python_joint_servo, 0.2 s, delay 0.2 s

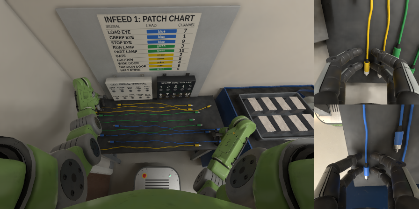R joints 40 -28 45 85 135 129 93, 316 -389 15, 0 3 -100, 100 0 0, 17, tips 18 -16 146, 18 16 147, -18 16 146, -18 -17 146. L joints 26 35 8 47 146 110 121, 570 427 15, 0 -3 -100, -100 -5 0, 18, tips 18 17 146, 18 -17 146, -18 -17 146, -18 17 146. Torso joints 813. Base. Head 0 57. Camera 102 1 786, 54 0 -84, 0 -100 0
right.servo_j([0.704, -0.492, 0.777, 1.492, 2.351, 2.258, 1.627])
right.gripper.move(0.017)
right.move_thumb(0.018, -0.016, 0.146)
right.move_index(0.018, 0.016, 0.147)
right.move_middle(-0.018, 0.016, 0.146)
right.move_ring(-0.018, -0.017, 0.146)
left.servo_j([0.450, 0.608, 0.146, 0.818, 2.542, 1.928, 2.119])
left.gripper.move(0.018)
left.move_thumb(0.018, 0.017, 0.146)
left.move_index(0.018, -0.017, 0.146)
left.move_middle(-0.018, -0.017, 0.146)
left.move_ring(-0.018, 0.017, 0.146)
torso.move(0.813)
base.move(0.000, 0.000, 0.000)
head.move(0.000, 1.000)

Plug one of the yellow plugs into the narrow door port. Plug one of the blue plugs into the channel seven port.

right.servo_j([0.700, -0.479, 0.761, 1.482, 2.362, 2.241, 1.641])
right.gripper.move(0.000)
right.move_thumb(0.018, 0.010, 0.132)
right.move_index(0.018, -0.022, 0.124)
right.move_middle(-0.018, -0.022, 0.123)
right.move_ring(-0.018, 0.023, 0.123)
left.servo_j([0.450, 0.627, 0.124, 0.794, 2.559, 1.895, 2.134])
left.gripper.move(0.000)
left.move_thumb(0.018, -0.011, 0.132)
left.move_index(0.018, 0.021, 0.124)
left.move_middle(-0.018, 0.022, 0.123)
left.move_ring(-0.018, -0.022, 0.123)
torso.move(0.812)
